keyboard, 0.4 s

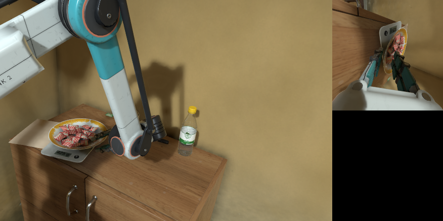R -173 578 807, -72 57 39, -44 -82 36, 32. Camera 659, 6 46 89, 99 -12 0

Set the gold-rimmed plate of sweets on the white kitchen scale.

> a25 r32 w12 k3 q4 l15
